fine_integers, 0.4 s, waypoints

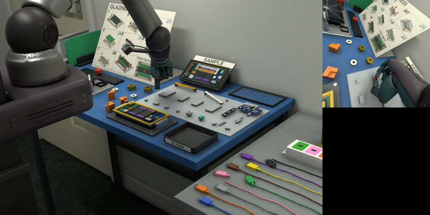R 532 181 37, -3 1 -100, 65 76 -1, 1, tips 18 34 107, 19 57 108, 7 44 65, -9 41 58, -21 40 53. Base. Camera -308 -952 617, 54 73 -42, 78 -63 -8
53243,18087,3736,-10743,-29178,54,99,1770,3446,10669,1869,5680,10772,677,4409,6501,-938,4071,5766,-2110,4022,5287,0,0,0

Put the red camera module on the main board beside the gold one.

47031,17309,4750,-5602,-30491,167,0,1778,4043,10378,1934,5116,10471,677,4509,6264,-993,4138,5683,-2113,4124,5165,-6,16,1
